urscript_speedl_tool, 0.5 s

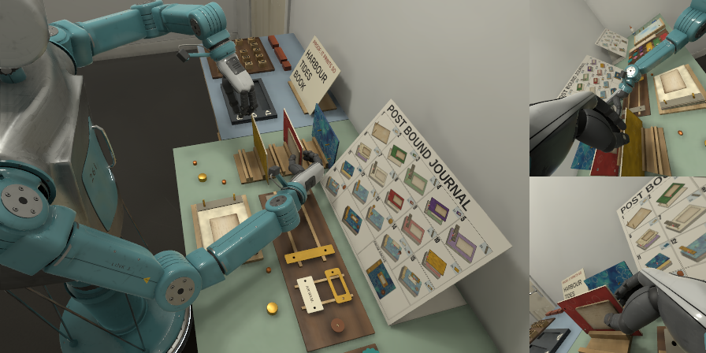R 101 697 699, -22 26 94, 97 -4 24, 20, tips 15 29 124, 21 64 125, 4 64 126. L -61 573 741, 0 100 0, -75 0 66, 6, tips 15 -36 125, 21 -57 125, 4 -57 125. Base. Camera 781, 0 74 67, 100 -1 0

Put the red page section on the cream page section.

speedl(in_tool([0.000, 0.000, 0.000, 0.00, 0.00, 0.00]), a=5) # right
rq_move(241) # right
set_thumb([0.000, 0.016, 0.000]) # right
set_index([0.000, -0.015, 0.000]) # right
set_middle([0.000, -0.022, -0.002]) # right
speedl(in_tool([0.000, 0.000, 0.000, 0.00, 0.00, 0.00]), a=5) # left
rq_move(239) # left
set_thumb([0.000, 0.000, 0.000]) # left
set_index([0.000, 0.000, 0.000]) # left
set_middle([0.000, 0.000, 0.000]) # left
set_base([0.000, 0.000, 0.000])
